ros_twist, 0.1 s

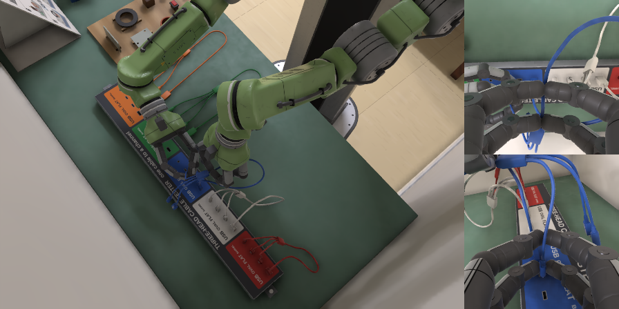R 615 -34 68, 34 88 -34, 91 -39 -11, 0, tips 18 -4 147, 18 9 146, -18 10 147, -18 -8 147. L 584 26 139, 14 -4 -99, 28 96 0, 0, tips 18 8 131, 18 -5 131, -18 -7 132, -18 7 132. Base. Camera 829 185 980, -32 -17 -93, -61 79 6

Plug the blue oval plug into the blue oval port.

right_twist: {linear: {x: -0.014, y: 0.023, z: 0.017}, angular: {x: -0.44, y: -0.27, z: 0.49}}
right_gripper: {position: 0.000}
right_thumb: {thumb_x: 0.000, thumb_y: 0.000, thumb_z: 0.000}
right_index: {index_x: 0.000, index_y: 0.000, index_z: 0.000}
right_middle: {middle_x: 0.000, middle_y: 0.000, middle_z: 0.000}
right_ring: {ring_x: 0.000, ring_y: 0.000, ring_z: 0.000}
left_twist: {linear: {x: 0.000, y: 0.000, z: 0.000}, angular: {x: 0.00, y: 0.00, z: 0.00}}
left_gripper: {position: 0.000}
left_thumb: {thumb_x: 0.000, thumb_y: 0.000, thumb_z: 0.000}
left_index: {index_x: 0.000, index_y: 0.000, index_z: 0.000}
left_middle: {middle_x: 0.000, middle_y: 0.000, middle_z: 0.000}
left_ring: {ring_x: 0.000, ring_y: 0.000, ring_z: 0.000}
cmd_vel: {linear: {x: 0.000, y: 0.000}, angular: {z: 0.00}}
